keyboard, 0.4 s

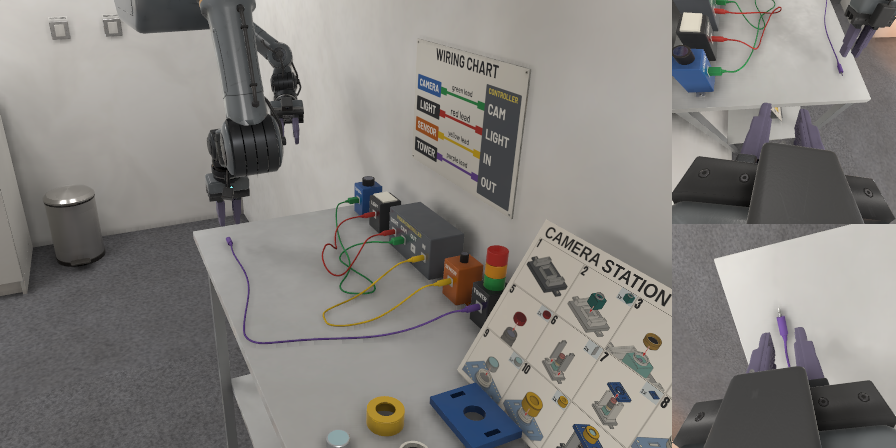R -267 614 1362, -7 98 20, 94 0 35, 26. L -135 503 1658, 11 57 -82, -99 0 -13, 30. Base. Camera 685, 0 42 91, 100 1 0

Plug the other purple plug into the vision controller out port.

R> a1 f6
